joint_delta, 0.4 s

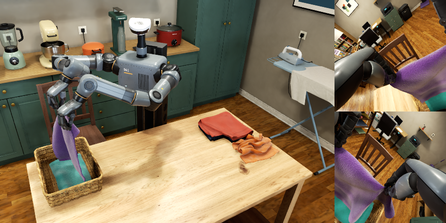R joints 77 68 -56 116 60 -100 88, 603 -199 1179, 4 -3 -100, 87 -48 5, 0, tips 15 37 124, 24 51 125, 6 51 125, -13 48 121. L joints 80 19 -39 69 54 -79 19, 708 -61 1176, 6 -2 -100, -82 57 -6, 0, tips 15 -39 124, 23 -46 123, 6 -54 127, -13 -48 121. Torso joints 674. Base. Camera 1532 722 1915, -80 -29 -53, -36 93 3

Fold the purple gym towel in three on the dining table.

R492499500502493503502500t506536482i498477489m500489494r500500500 L491499501507494501501501t506464482i499517491m500516492r499499500 T539 B500500500
